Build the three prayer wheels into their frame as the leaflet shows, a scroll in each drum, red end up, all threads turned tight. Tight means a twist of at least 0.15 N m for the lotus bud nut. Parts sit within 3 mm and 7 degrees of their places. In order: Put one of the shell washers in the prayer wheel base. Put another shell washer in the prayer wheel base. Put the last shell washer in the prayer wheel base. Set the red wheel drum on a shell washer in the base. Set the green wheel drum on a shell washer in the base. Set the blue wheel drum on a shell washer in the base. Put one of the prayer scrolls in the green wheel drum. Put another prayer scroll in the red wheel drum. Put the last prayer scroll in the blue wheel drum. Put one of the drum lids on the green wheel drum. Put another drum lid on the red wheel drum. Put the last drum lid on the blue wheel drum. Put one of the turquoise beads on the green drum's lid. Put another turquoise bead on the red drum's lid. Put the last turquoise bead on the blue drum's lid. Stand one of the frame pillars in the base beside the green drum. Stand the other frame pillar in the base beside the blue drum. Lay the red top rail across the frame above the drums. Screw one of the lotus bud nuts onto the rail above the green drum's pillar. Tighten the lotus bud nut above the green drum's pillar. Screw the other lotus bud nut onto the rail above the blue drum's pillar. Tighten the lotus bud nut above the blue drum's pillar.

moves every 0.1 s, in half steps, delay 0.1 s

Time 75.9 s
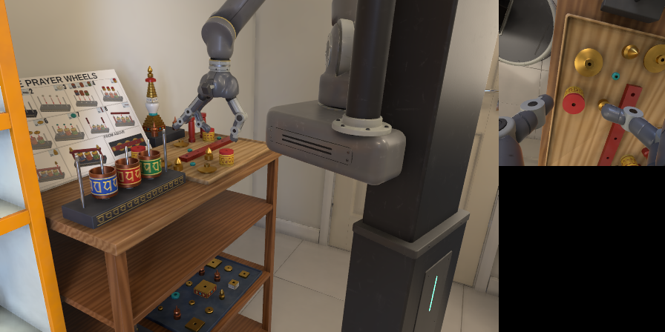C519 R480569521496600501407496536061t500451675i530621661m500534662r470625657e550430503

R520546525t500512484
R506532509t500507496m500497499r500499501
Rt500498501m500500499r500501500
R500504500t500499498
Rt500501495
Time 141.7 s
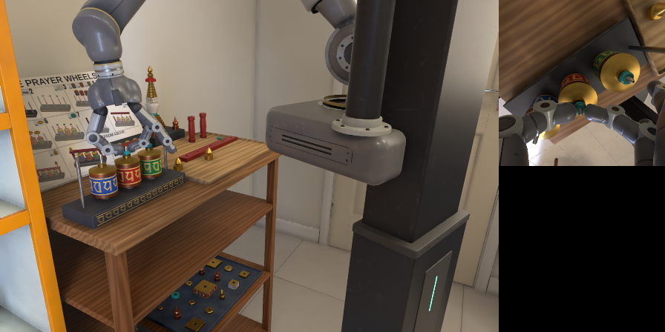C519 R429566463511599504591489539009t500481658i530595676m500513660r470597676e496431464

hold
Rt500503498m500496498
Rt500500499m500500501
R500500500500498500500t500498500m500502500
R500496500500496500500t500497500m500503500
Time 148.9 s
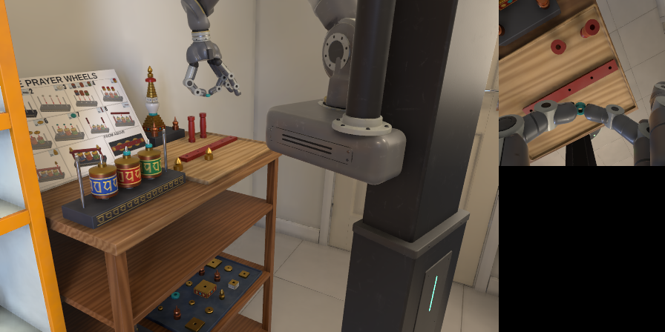C519 R464547568509599506587489548008t500482659i530602674m500513661r470596676e518434497

R458480382
R458486382497502501500
R458490382497504501500
R457496383e497482457
R457500383497502501500e496486462
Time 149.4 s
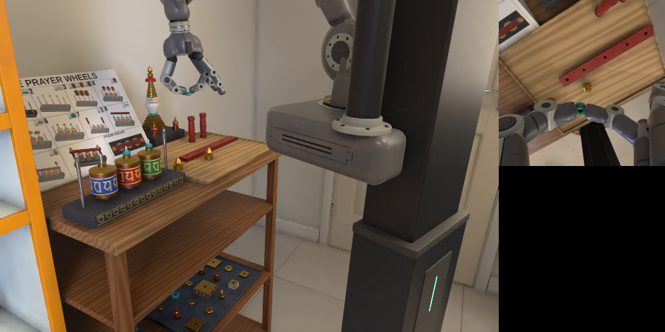C519 R453543539509599506589489545008t500482659i530602674m500513661r470595676e517426484

R459502383497504501500e491488463
R458504382
R457508383499502502500
R458510384499502502500
R458512384497502501500
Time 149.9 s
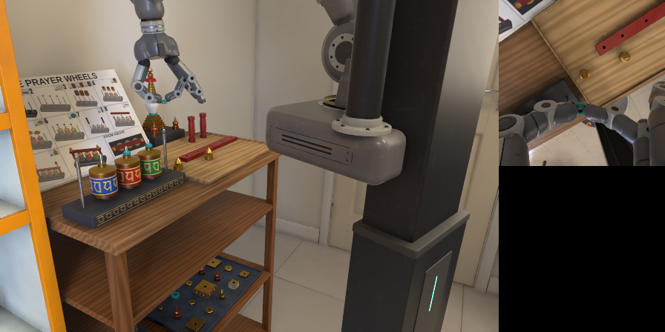C519 R440544503508600505590491543008t500482659i530602674m500513661r470595676e513423471

R458514384497502501500
R457518383499502502500
R458520384499502502500
R460522386499504502500e463516476
R461526388e460520477
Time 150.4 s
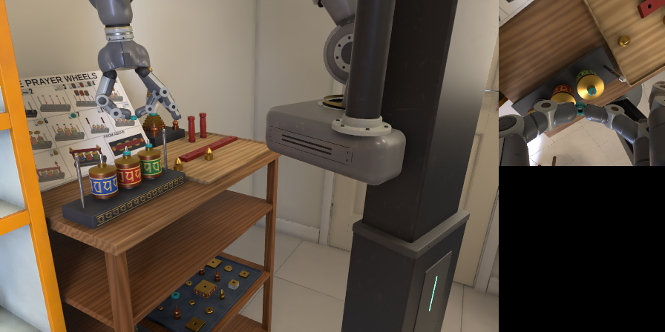C519 R430548474508600504591491541008t500482659i530602674m500513661r470595676e506424464

R463526399499502502500e460520477
R470526414
R481524442
R489518469
R495508490
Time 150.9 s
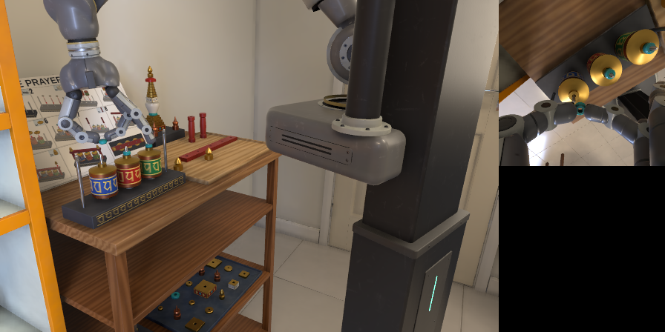C519 R421556448508600504592491539008t500482659i530602674m500513661r470595676e495430458

R500502500
R502500501
hold
R500502500
R501510503
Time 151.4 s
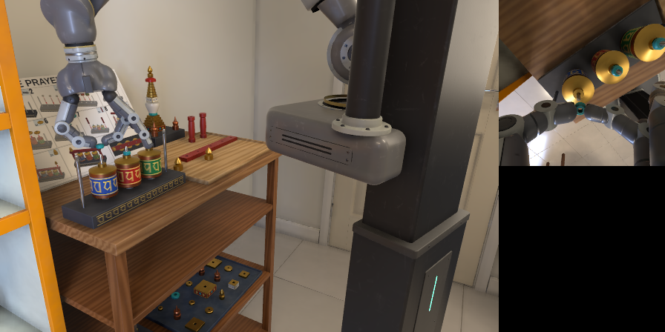C519 R420557447507600503592492539008t500482659i530602674m500513661r470595676e495431458

R501518503
R501520503
R502520501
R502520501
R500522500
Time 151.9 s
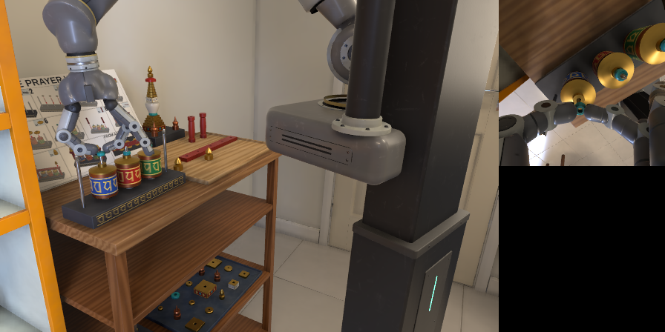C519 R420562448507600503592492539008t500481659i530602674m500513660r470595676e493432458

R502524501
R502518501
hold
hold
R502502501t500505497i500505497m500494497
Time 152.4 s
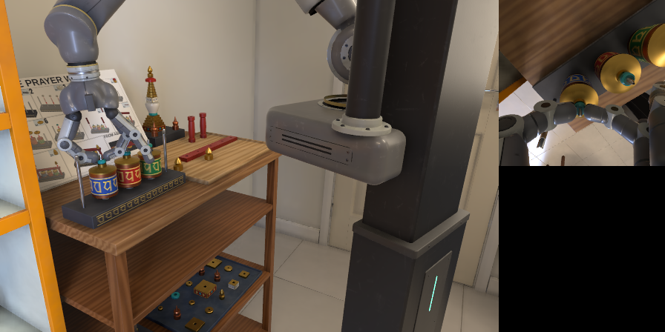C519 R420566448507600503592492539008t500481659i530602674m500513660r470595676e491434458

Rt500502499i500502499m500498499
R502502501500498500500t500499500i500501500m500501500
R502498501500496500500t500498500i500499500m500502500
R502486501t500496500m500504500
R502470504t500495500m500505500
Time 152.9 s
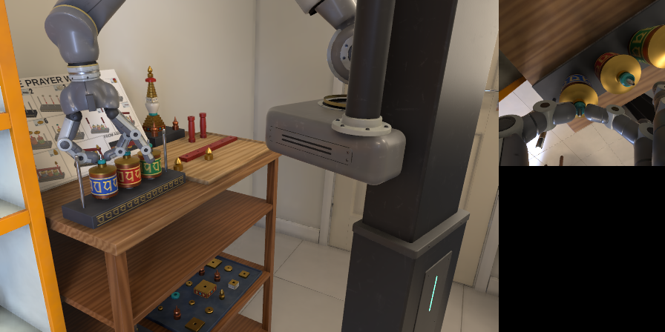C519 R420565448507600503591492541011t500480659i530601674m500514660r470595676e491433458

R504448519t500488501i500512493m500513500r500514493
R509434542t500490501i500516489m500513500r500520489
R516438575500504500500t500493500r500520488
R523454601499506502500i500506496r500516489
R524472616497506501500t500499499i500513489r500511491e536488543
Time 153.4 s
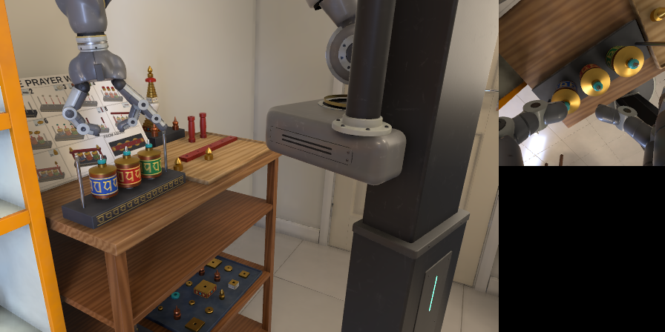C519 R424550463506600503592493539035t500469659i530613667m500528661r470617664e502426462

R526486622498504499500t500500499i500512490r500507494e525496545
R526496625500504500500i500508493r500504496e519500541
R526502622500506500500e514504540
R527508620500506500500i500501499e510510543
R527512623502506501500e507514545
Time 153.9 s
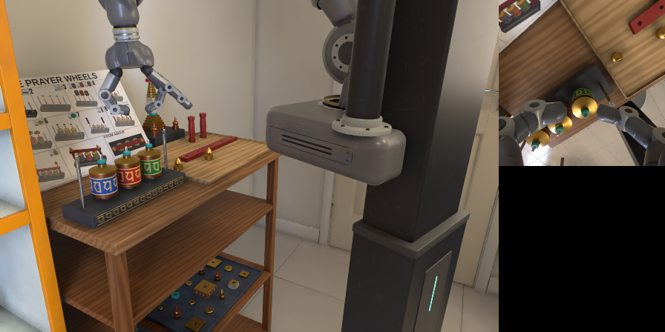C519 R430548494506600501594494535036t500469658i530624658m500529661r470624657e507426472

R526514622502506501500
R527516620500506500500
R526520622500506500500
R526522622501506503500
R527524620501506503500
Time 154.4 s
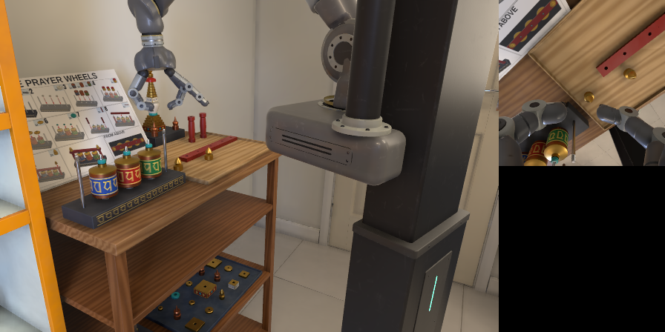C519 R438554531505600501596495529036t500469658i530624657m500529661r470624657e508434488

R527524620502506501500
R525526619502506501500e501544560
R525528619502506501500e504548563
R525528619501506503500
R524530616501506503500
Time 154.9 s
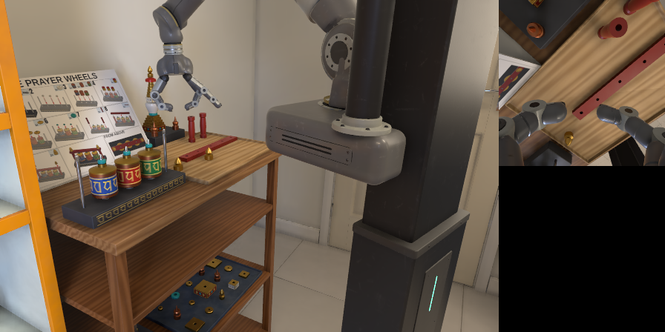C519 R444560561505600500597495524036t500469658i530624657m500529661r470624657e507444502

R522528605
R520524590502504501500
R514516562
R508510536
R503504517
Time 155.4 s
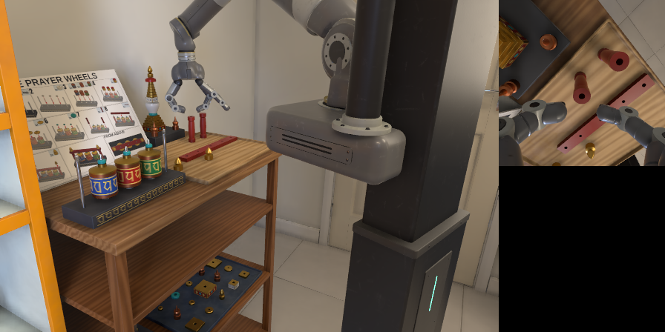C519 R449567585504600500598496521036t500469658i530624657m500529661r470624657e507460515

hold
hold
hold
R498510499
R500522500
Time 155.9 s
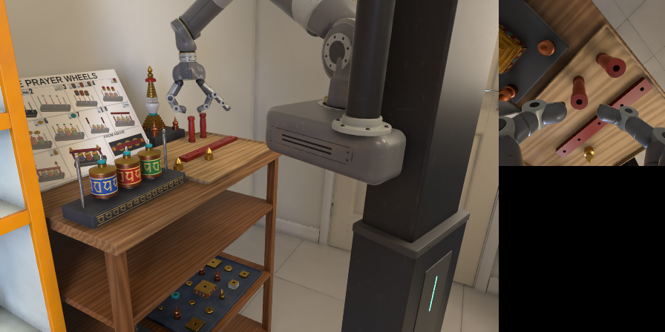C519 R450568586504600500598496521036t500469658i530624657m500529661r470624657e506462516

R499530502
R499532502
R500524500
R501516498
hold
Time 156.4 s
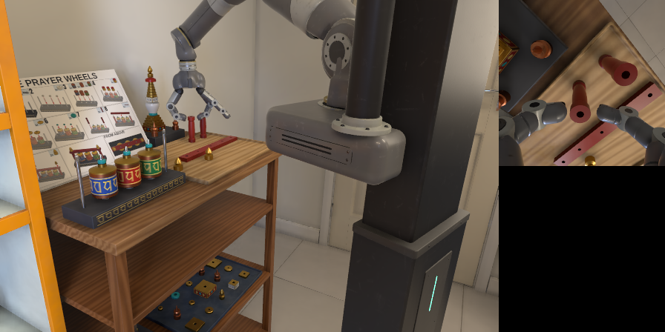C519 R449575586504600500598496521036t500469658i530624657m500529661r470624657e505465517

hold
hold
Rt500505500m500494499
hold
hold
Rt500503500m500495500
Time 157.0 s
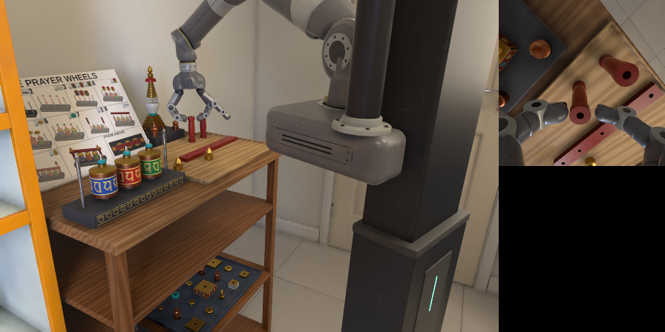C519 R449575586504600500598496521030t500472658i530624657m500525660r470624657e505465517

Rt500502500m500495500
Rt500503500
Rt500499500m500499500
Rt500500499i500499501m500498499r500499501
Rt500502498i500494505m500495497r500496504
Rt500504498i500493506m500493497r500493506
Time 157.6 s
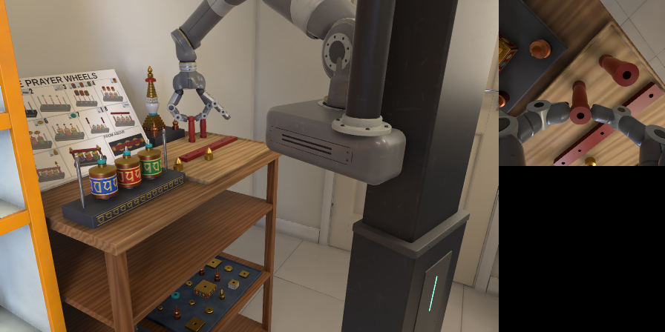C519 R449575586504600500598496521023t500474658i530624658m500520660r470624657e505465517

R500494500i500492506r500492506
R500482500t500505499i500492506m500493498r500492506
R499460497i500492506r500492506
R500434488t500505498i500492505r500492505e514462485
R499416466500502500500t500505498i500492505m500493497r500492505
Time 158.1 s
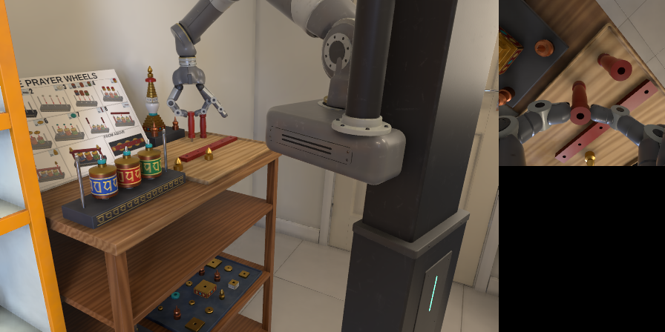C519 R449567585503600500598496521020t500475658i530611668m500519660r470611667e507460515

R498412434i500492505r500492505
R496422404500502500500i500492505r500492505
R496434390i500492505r500492505
R496444382498502499500i500494503r500492504
R495452380
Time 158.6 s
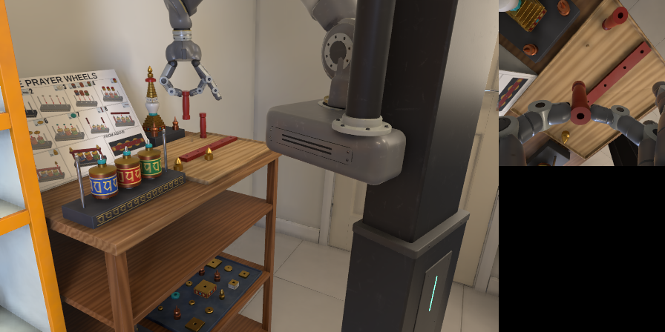C519 R448546560503600502598497519020t500476657i530599675m500519660r470599674e513437498

R494458374498502499500
R494462374498504499500i500498501m500492497r500497501e525450433
R494468374e524458437
R495472375497502498500e522462438
R493476371497502498500e522466438
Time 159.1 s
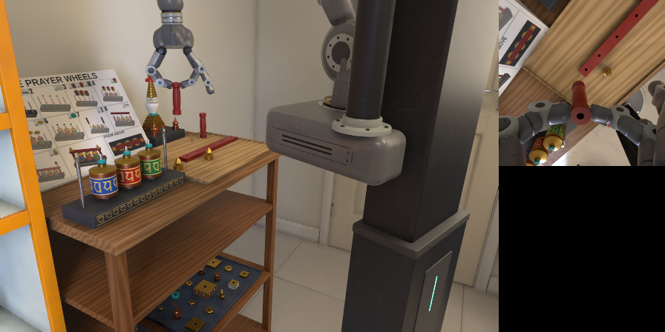C519 R447536525503600501599497516020t500476658i530596676m500519660r470595676e520422478

R494480370498502499500e522472440
R494486377498502499500
R495492391498502499500
R495502416498502499500
R498510448
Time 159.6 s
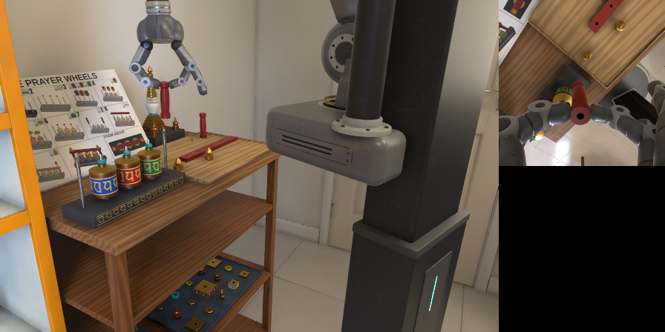C519 R446533494503600501599497514020t500476658i530596676m500519660r470594676e525416464

R499510476
R498506492
hold
hold
hold
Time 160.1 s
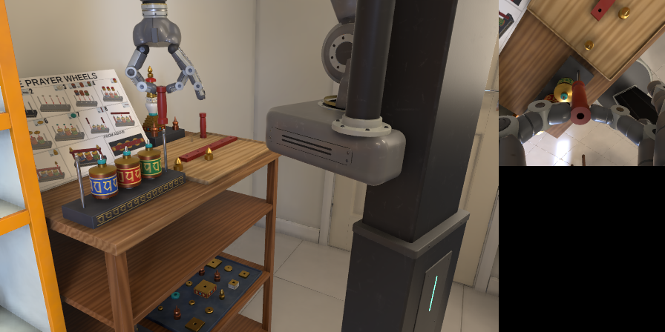C519 R446535491503600501599497514020t500476658i530596676m500519660r470594676e525416464

R500512500499500497500
R500524500
R500526500501500498500
R500524500
R501532498
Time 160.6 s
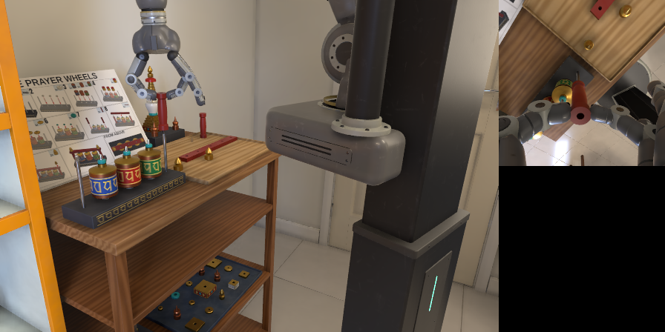C519 R446540491505600501599495514020t500476658i530596676m500519660r470594676e521418465

R502548501
R502572501
R500588500
R498590499
R500578500
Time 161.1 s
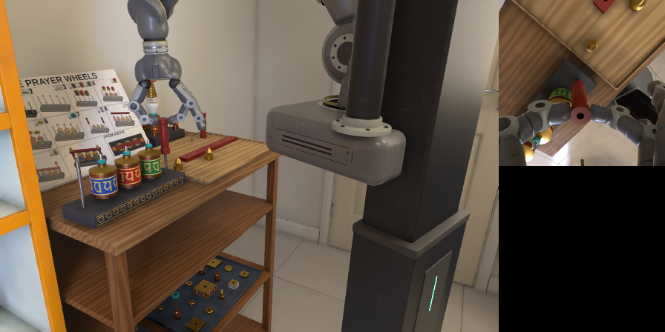C519 R445560491505600501599495514020t500476658i530596676m500519660r470594676e511424471

R502552501
R501528498
R501512498
hold
hold
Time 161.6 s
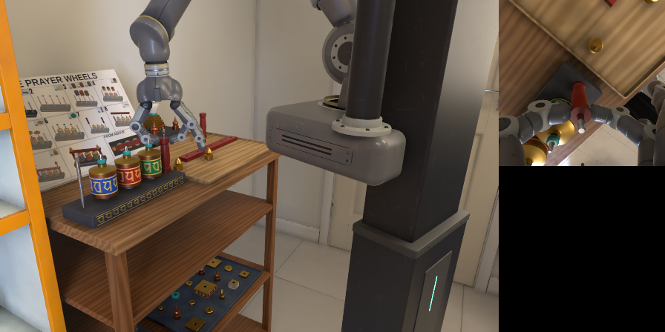C519 R446568491505600501599495514020t500476657i530596676m500519660r470594676e507427473

Rt500503499i500499500m500494497
R500500500500498500500t500501500m500498499e502502508
R500500500500496500500t500499500i500501500m500501500
R500498500500496500500t500498500i500501500m500502500
R500488500t500496500m500503500
R501472503t500495500m500504500
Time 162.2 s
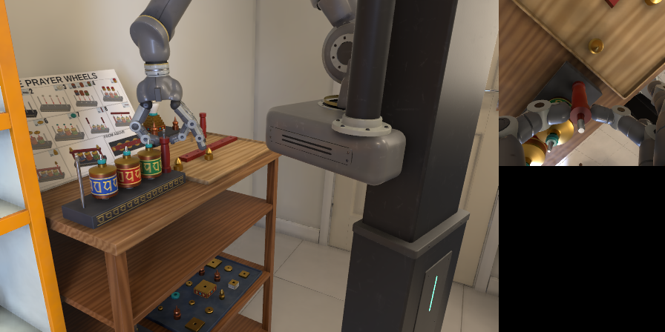C519 R446568491505600501599495516023t500474658i530596676m500521660r470594676e508426474

R502450511500498500500t500494500i500514492m500508500r500514493
R505438522500494500500t500497500i500521487r500517491
R505440551500488500500i500520487r500521488
R509450582498482499500i500514489r500517488
R512466603498476499500i500510492r500513490
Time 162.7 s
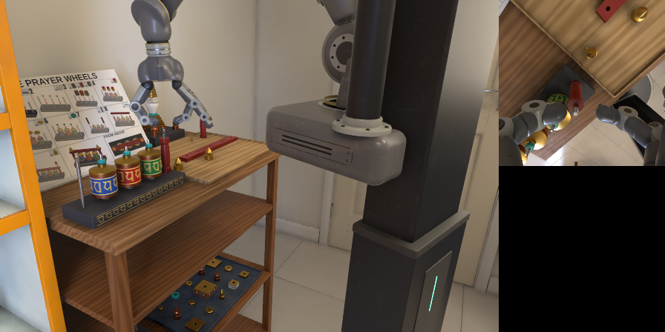C519 R447554499505600502597495523036t500469658i530616664m500529660r470614666e516422474

R512478613500474500500r500506495
R514488614500474500500
R514494614500474500500i500502499r500504496
R514500614500474500500e505526558
R514504614500474500500r500502498
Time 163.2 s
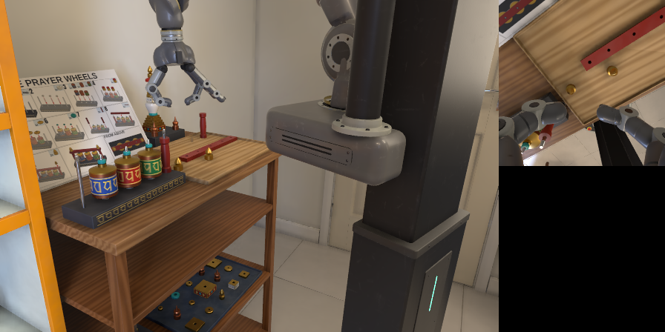C519 R450549530504600502588495546037t500469658i530625657m500529660r470622659e518427487

R514506614502476501500r500504496
R514510614502476501500i500501499
R512514613502474501500
R512516613499474502500r500503497
R512520613499474502500i500502498
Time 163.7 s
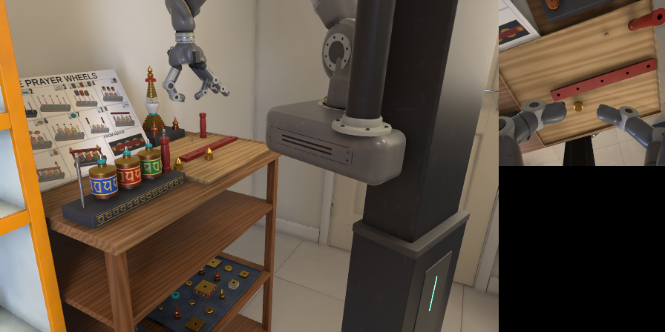C519 R453552562503600502574496567037t500469658i530623658m500529660r470622660e517440504

R512524613502476501500
R513530611502476501500r500503497
R512534606502476501500
R511540593502478501500e499580552
R507542574502482501500r500503497
